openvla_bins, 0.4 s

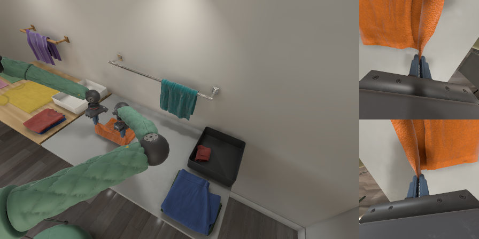R -382 105 1132, -17 80 57, 43 -46 78, 4. L -592 21 1190, -18 80 57, -43 45 -78, 4. Base. Camera 1011, 9 -71 -70

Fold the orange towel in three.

140 113 149 113 122 132 0 140 113 149 114 123 132 0 128 128 128
